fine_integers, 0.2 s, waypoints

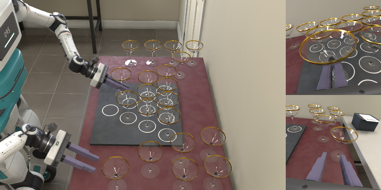R 460 -284 89, 87 -12 -47, -14 -99 0, 40. L 555 169 79, 88 -10 -47, -12 -99 0, 7. Base. Camera 655 -996 1041, -1 76 -65, 100 2 0
46005,-28430,8904,26350,-1847,15746,3997,55550,16876,7888,26402,-1574,15893,702,0,0,0

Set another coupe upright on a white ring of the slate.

46150,-30691,9105,26170,-2294,15640,3997,56560,14869,8036,26134,-2246,15733,0,36,0,0
